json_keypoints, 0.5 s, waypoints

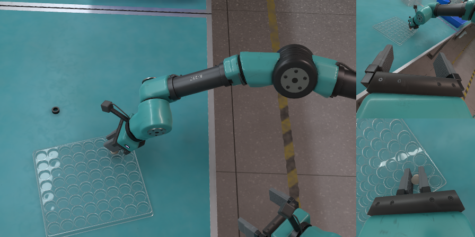R 897 77 44, 64 12 -76, 19 -98 1, 16. L 439 253 254, 89 -39 -22, -39 -92 6, 94. Camera 384 959 1379, 22 -60 -77, -92 -38 4
{"right": {"points": [819.8, 63.2, 134.6, 893.7, 95.1, 43.8, 900.6, 59.6, 44.1]}, "left": {"points": [332.1, 299.9, 280.5, 417.4, 200.9, 256.9, 461.3, 305.9, 250.2]}}

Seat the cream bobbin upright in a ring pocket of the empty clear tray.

{"right": {"points": [820.3, 63.3, 131.7, 891.9, 104.5, 40.3, 902.3, 50.4, 40.7]}}
